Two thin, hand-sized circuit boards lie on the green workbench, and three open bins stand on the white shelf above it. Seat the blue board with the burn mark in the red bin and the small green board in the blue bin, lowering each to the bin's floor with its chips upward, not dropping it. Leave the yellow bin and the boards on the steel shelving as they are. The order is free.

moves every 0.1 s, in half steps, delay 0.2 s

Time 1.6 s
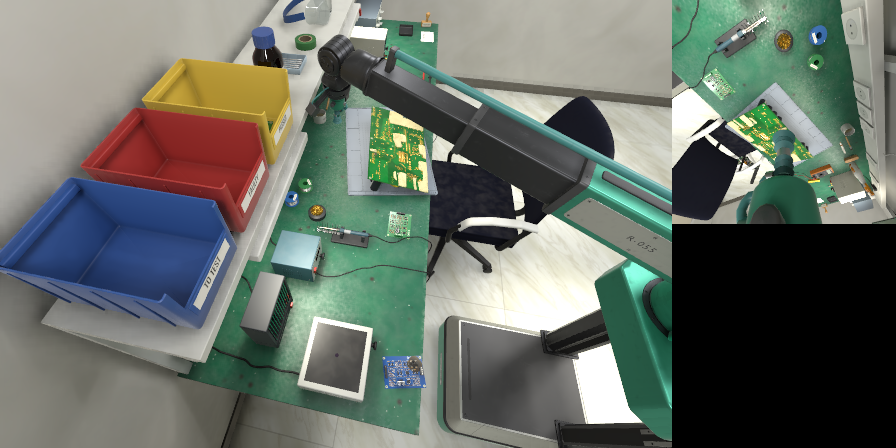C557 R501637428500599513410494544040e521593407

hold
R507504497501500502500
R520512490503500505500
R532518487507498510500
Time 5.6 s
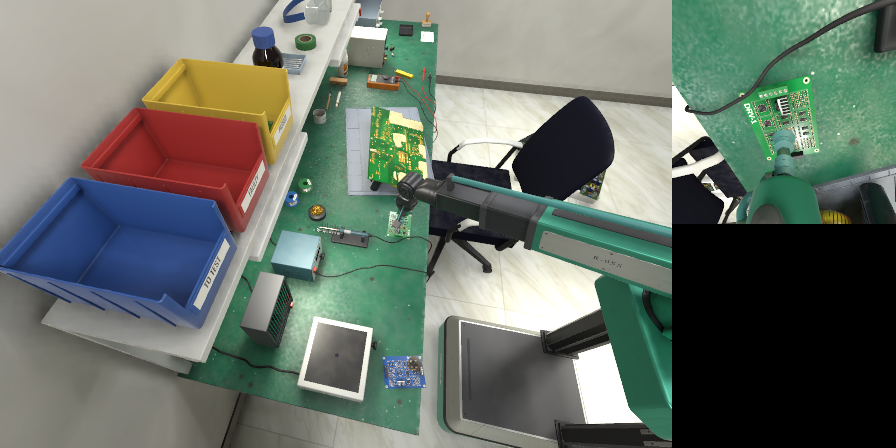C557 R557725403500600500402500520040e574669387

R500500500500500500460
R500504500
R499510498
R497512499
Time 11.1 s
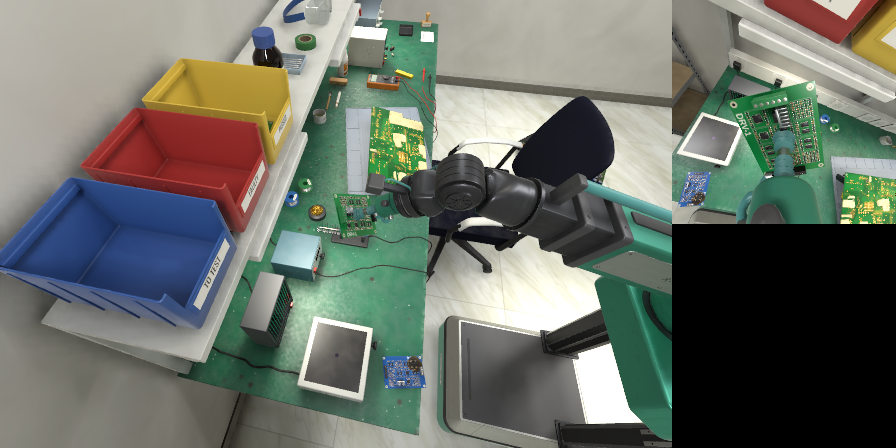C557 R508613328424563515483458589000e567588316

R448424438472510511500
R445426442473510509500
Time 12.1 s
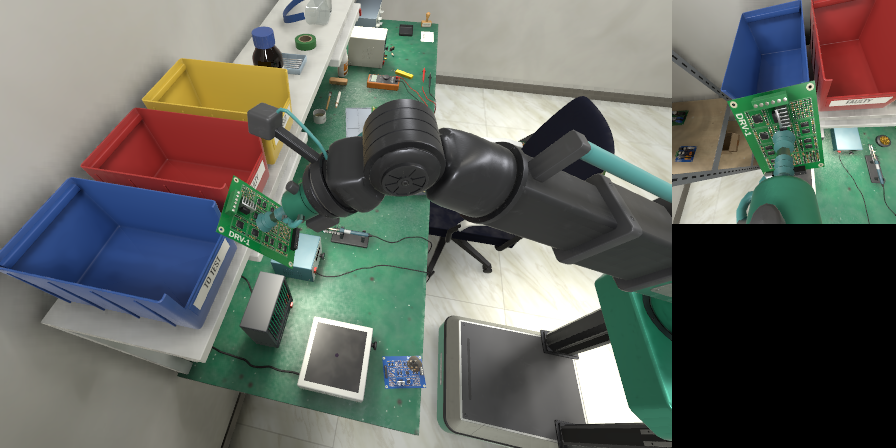C557 R475575300426567502506503600000e531552299

R420486490492510464500
R419496497494508465500
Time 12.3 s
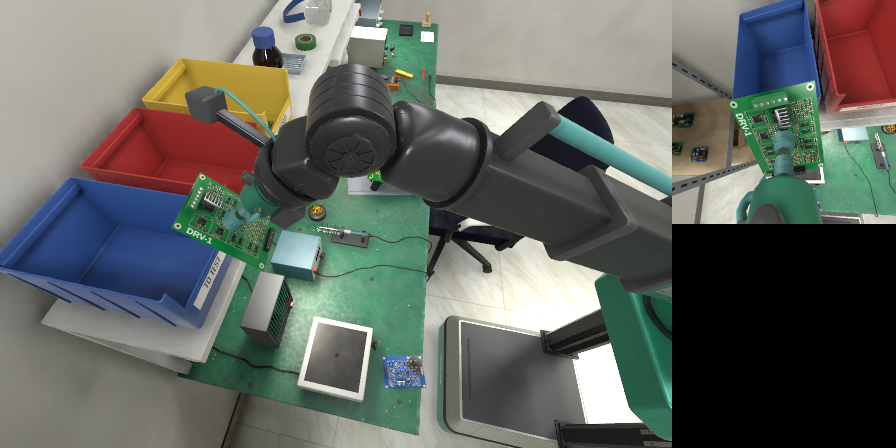C557 R467572298435576501510508599000e517545297

R416506500496506464500
R420520505498502463500
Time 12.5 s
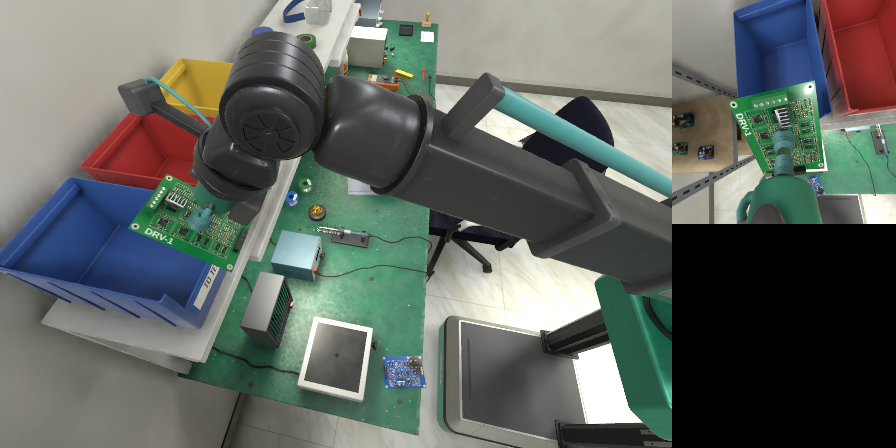C557 R458571297446584501515509598000e503540297

R424530508500500462500
R430540511500500462500
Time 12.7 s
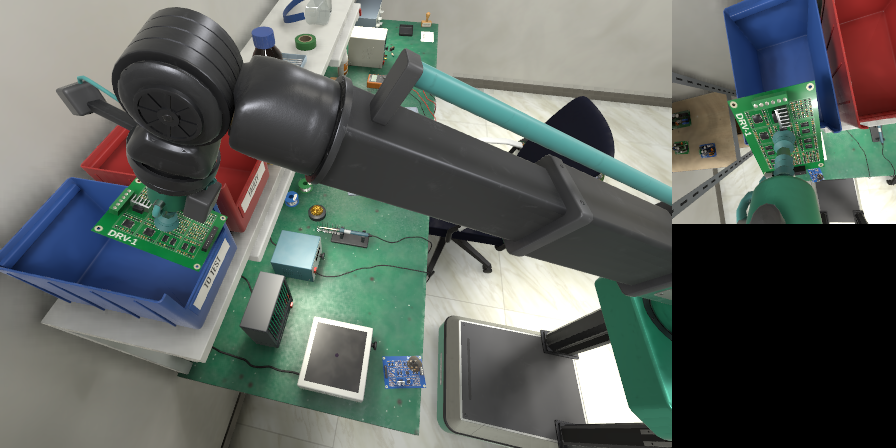C557 R449572297458591500518508598000e489539297

R435554513500500462500
R444570513501500464500
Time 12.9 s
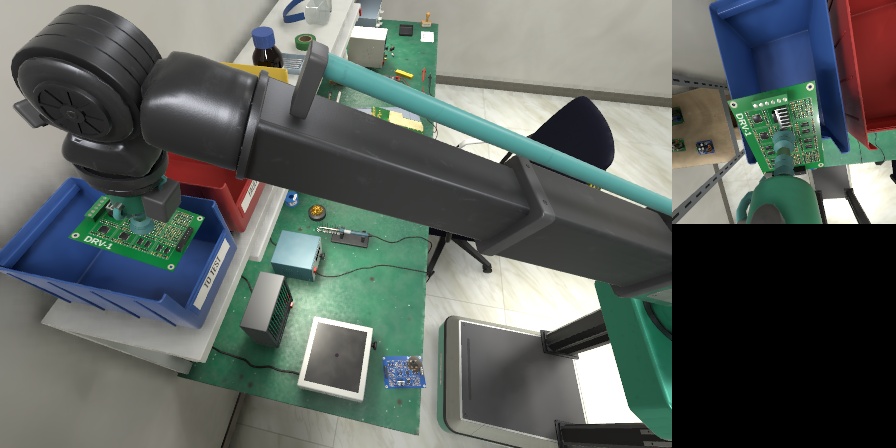C557 R441576298471596500519505598000e475540298

R454582511500500467500
R467586509499500476500
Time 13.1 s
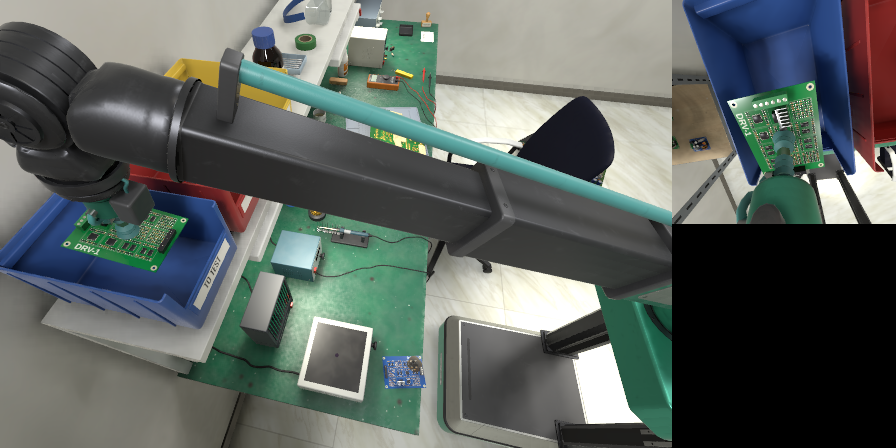C557 R435582300484599500519503598000e463545299

R478580506500500487500
R491568504
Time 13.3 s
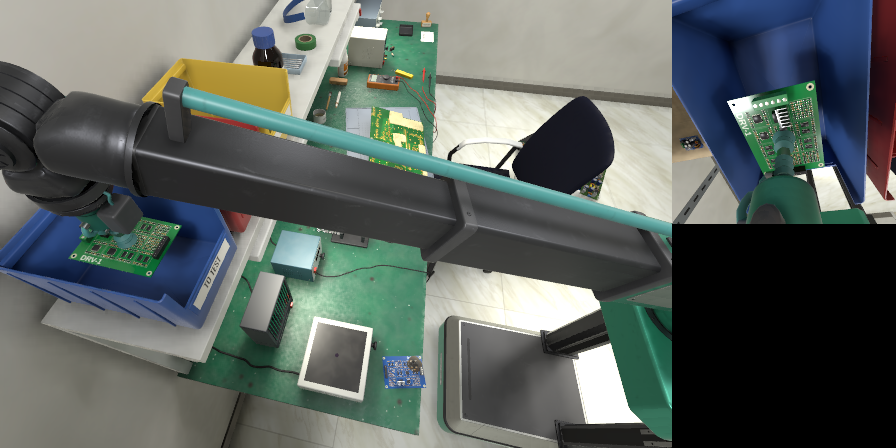C557 R430592301496600500520501598000e454553300

R496558502
R498542501
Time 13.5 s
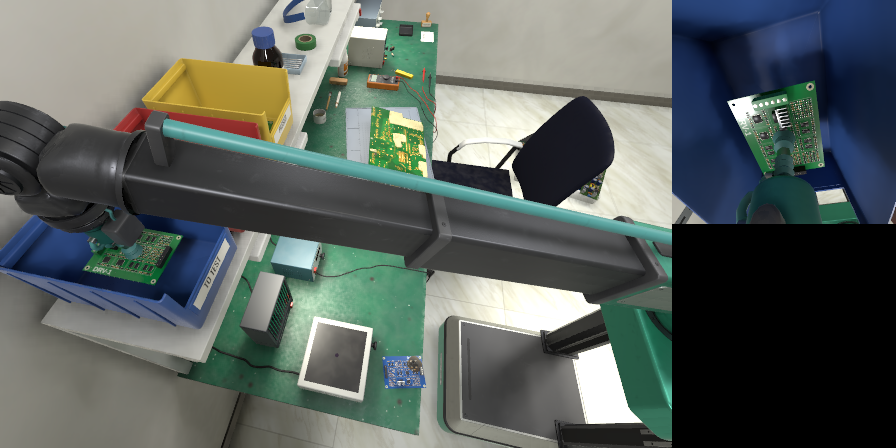C557 R428600301500600500520500598000e452560301

R498530501
R500514500
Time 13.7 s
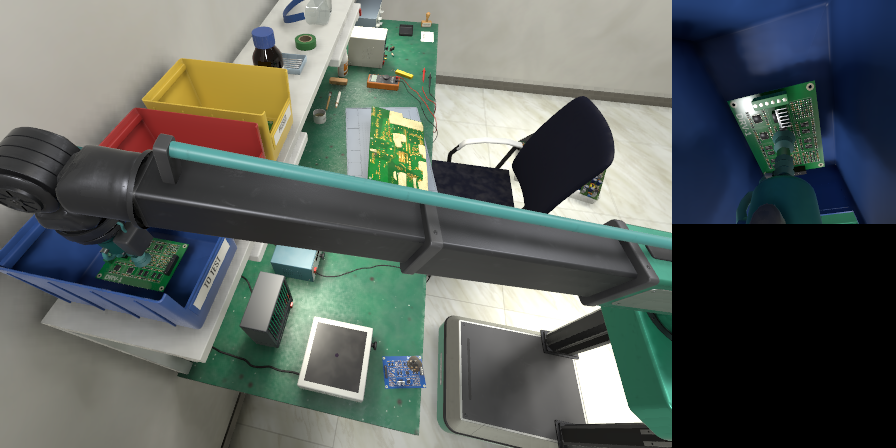C557 R428606302500600500520500598000e452565301

R500504500
hold
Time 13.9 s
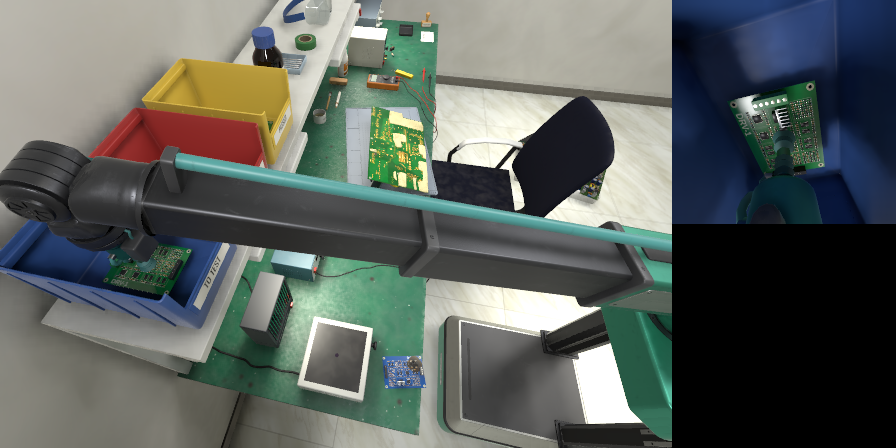C557 R428609302500600500520500598000e452566301

hold
R500502500
R500508500
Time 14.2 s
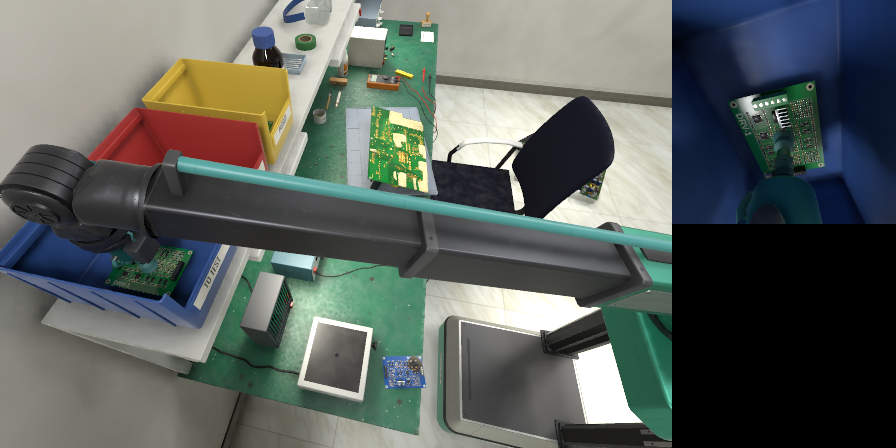C557 R428609302500600500520500598000e452566301

R500510500
R500512500
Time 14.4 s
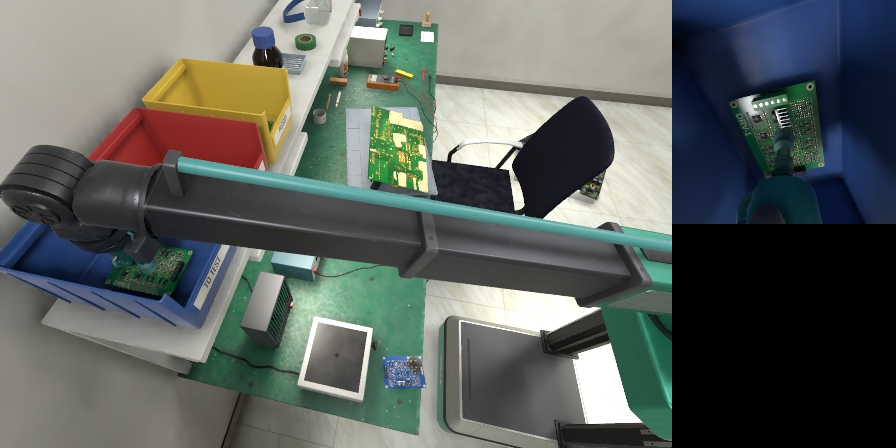C557 R428609302500600500520500598000e452567301

R500510500
R500510500
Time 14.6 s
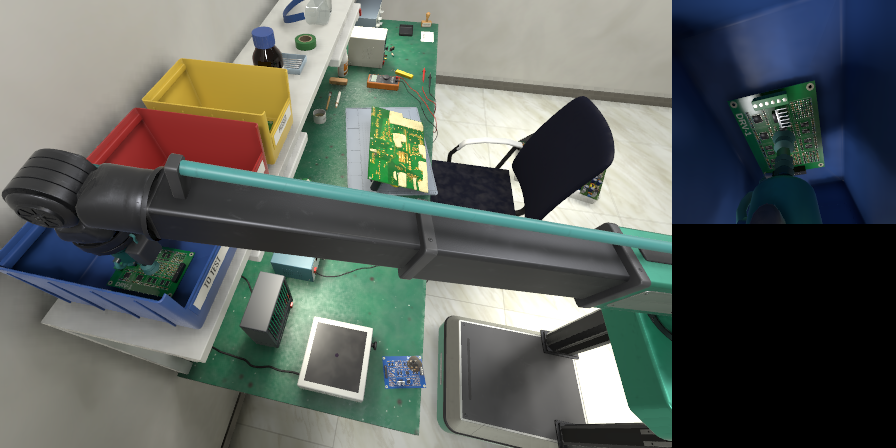C557 R428611302500600500520500598000e452568301

R500512500
R500512500
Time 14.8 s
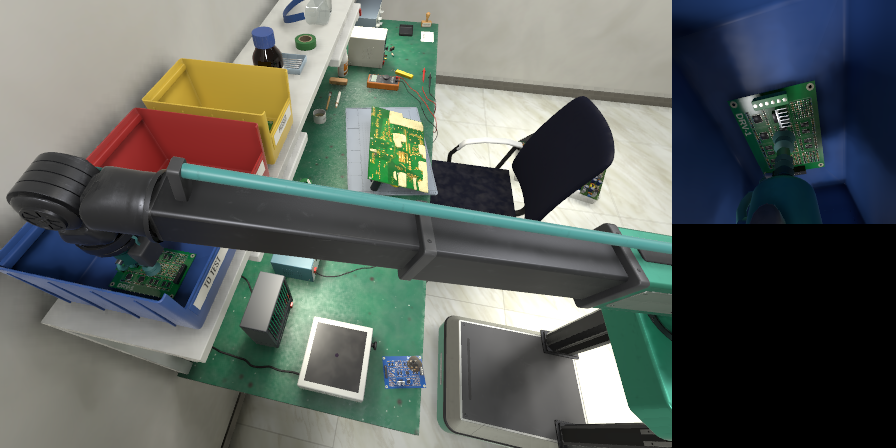C557 R428612302500600500520500598000e452569301

R500500500
hold
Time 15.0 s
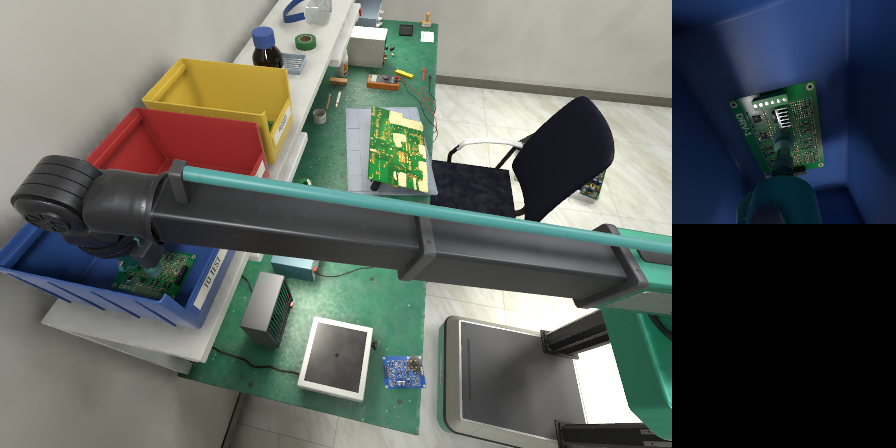C557 R428612302500600500520500598000e452570301

hold
hold
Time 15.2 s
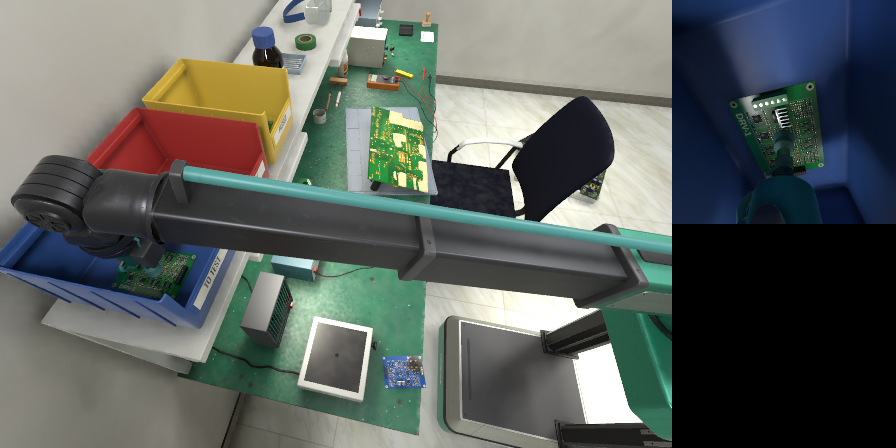C557 R428612302500600500520500598000e452570301

hold
hold
R500500500500500500530
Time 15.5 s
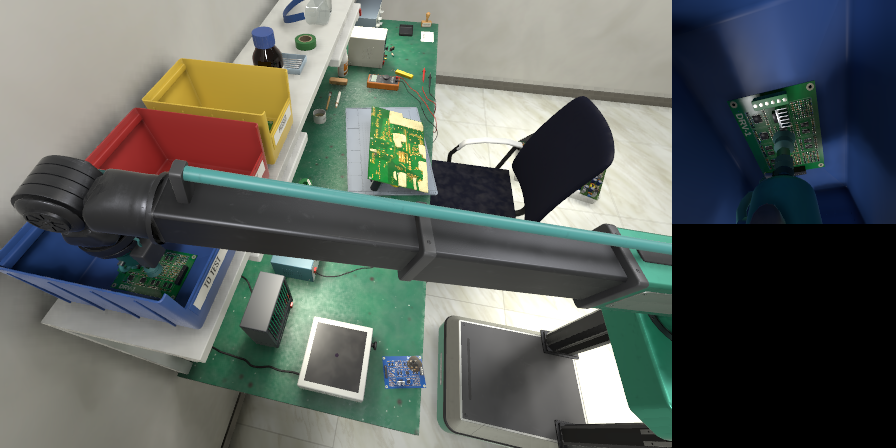C557 R428612302500600500520500598000e452570301

hold
hold
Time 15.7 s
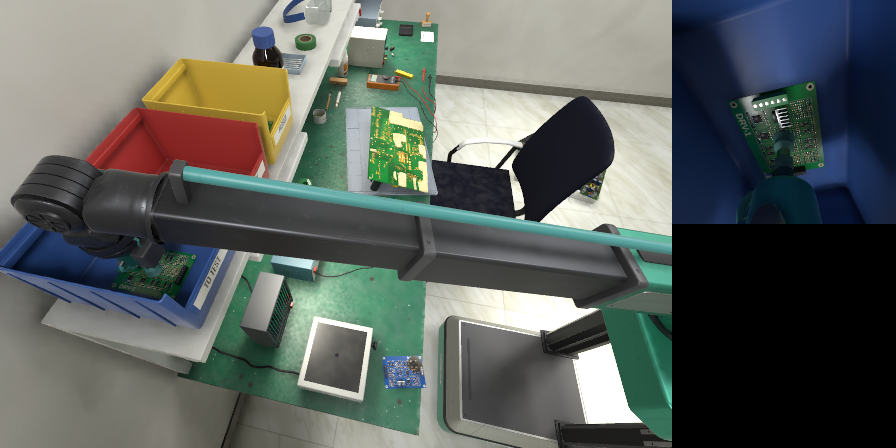C557 R428612302500600500520500598000e452570301

hold
hold
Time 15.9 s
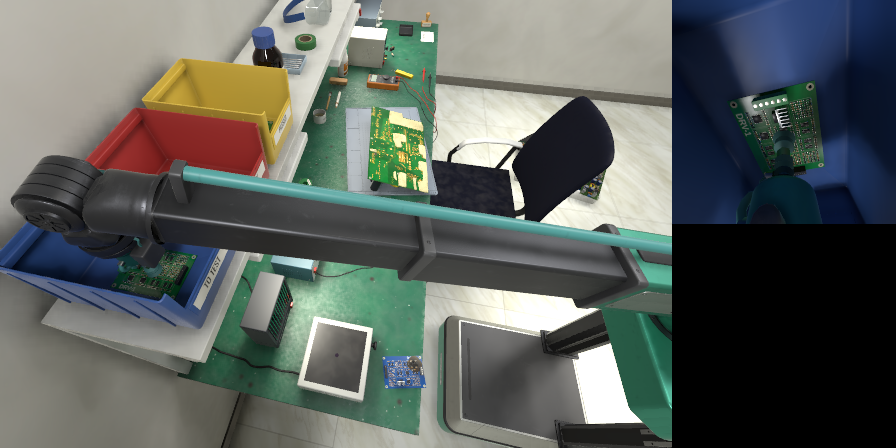C557 R428612302500600500520500598040e452570301

hold
hold
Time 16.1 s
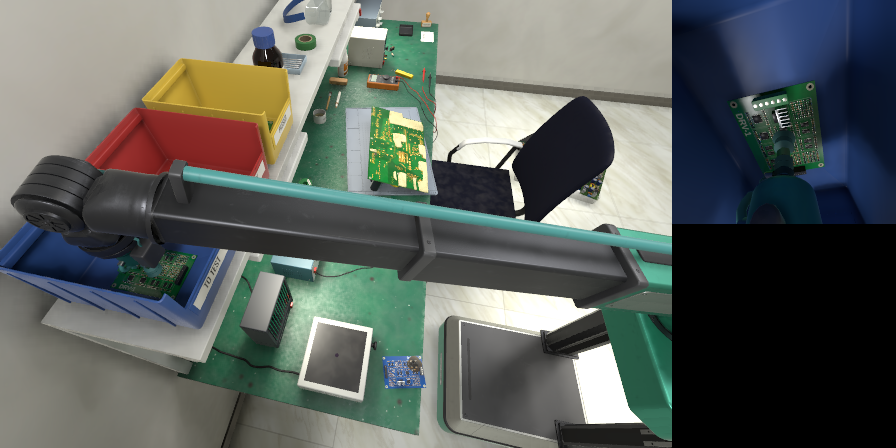C557 R428612302500600500520500598040e452570301

hold
R500484500
R502464499
R506444499
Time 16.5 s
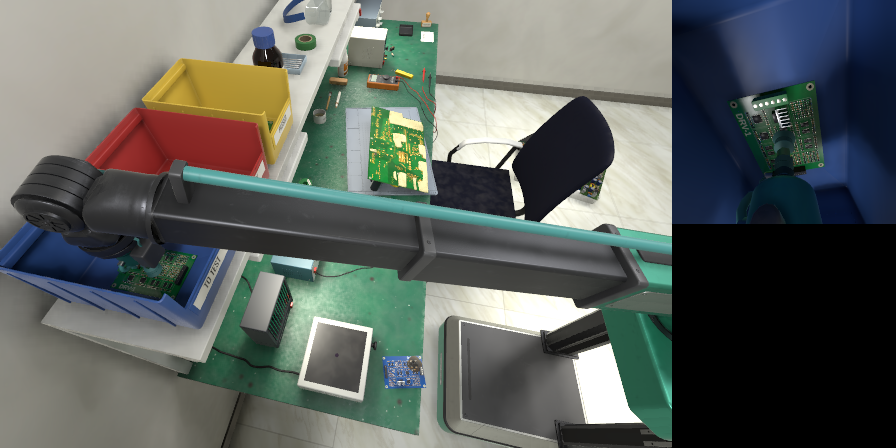C557 R428611302500600500520500598040e452569301

R514428498501500502500
R529416495500500509500
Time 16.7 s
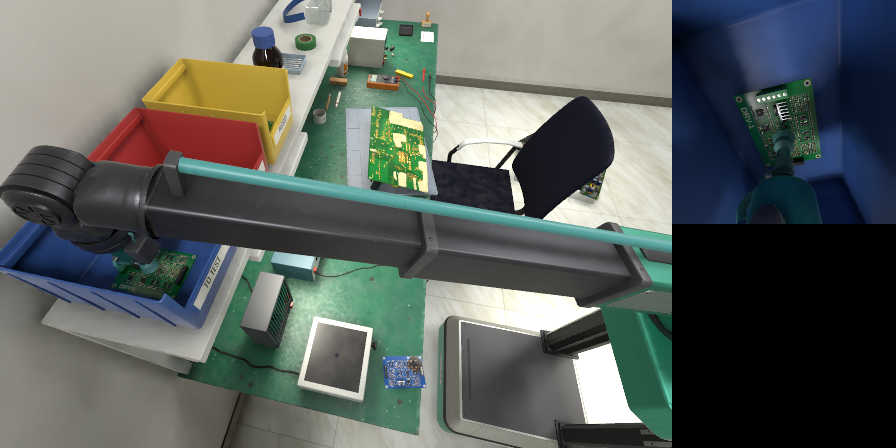C557 R428605301500600500520500598040e453563301

R547408491501500520500
R563422488500500529500
